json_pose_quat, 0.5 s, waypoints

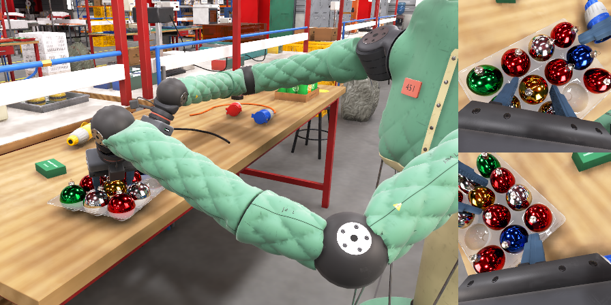R 796 -354 47, 53 18 -83, 32 -95 -1, 0. L 883 -211 49, 3 -55 -83, -100 -6 0, 64. Camera 938 708 450, -34 -88 -34, -93 36 0
{"right": {"position": [0.796, -0.354, 0.047], "rotation": [0.050, -0.944, -0.152, -0.288], "gripper": 0.000}, "left": {"position": [0.883, -0.211, 0.049], "rotation": [0.199, 0.696, -0.657, 0.209], "gripper": 0.064}}

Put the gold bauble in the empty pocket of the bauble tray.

{"right": {"position": [0.796, -0.354, 0.045], "rotation": [0.049, -0.945, -0.152, -0.286]}, "left": {"rotation": [0.198, 0.697, -0.657, 0.207], "gripper": 0.056}}
